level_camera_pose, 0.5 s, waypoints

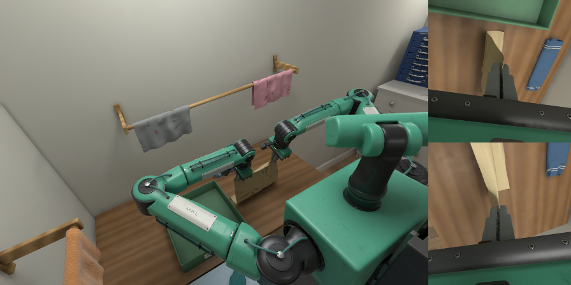R 201 727 786, -14 96 25, -44 -29 85, 2. L 18 729 687, -13 96 25, -44 -29 85, 2. Base. Camera 1730, -8 60 80, 99 13 0
R550682447486596525456471585002 L504682422487596525456471585002 B500500500

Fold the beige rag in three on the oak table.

R544672458483593532457463582003 L498672433483593532457463583004
